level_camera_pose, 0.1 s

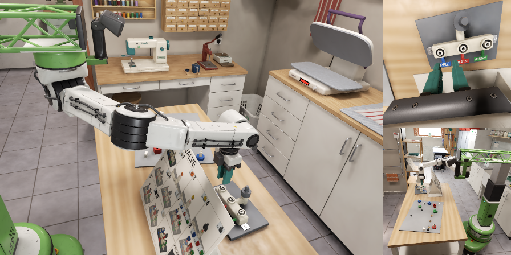R 159 642 698, 1 100 -1, 44 -1 -90, 23. Base. Camera 769, 4 53 85, 100 -7 0
R540660424501600499544499410023 B500500500

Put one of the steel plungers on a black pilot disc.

R532661436500600500544500410023
